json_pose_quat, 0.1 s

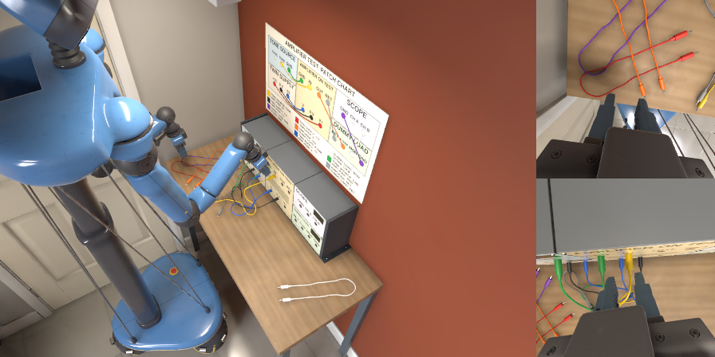R 539 -98 229, 40 4 -91, 10 -99 0, 26. L 315 258 151, 14 0 -99, -1 -100 0, 30. Base. Camera 19 -981 1318, 35 57 -74, 85 -52 0
{"right": {"position": [0.539, -0.098, 0.229], "rotation": [0.011, -0.977, -0.051, -0.207], "gripper": 0.026}, "left": {"position": [0.315, 0.258, 0.151], "rotation": [0.001, 0.998, -0.005, 0.068], "gripper": 0.030}, "base": [0.000, 0.000, 0.000]}

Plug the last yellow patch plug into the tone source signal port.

{"right": {"position": [0.516, -0.084, 0.226], "rotation": [0.036, -0.964, -0.169, -0.204], "gripper": 0.030}}
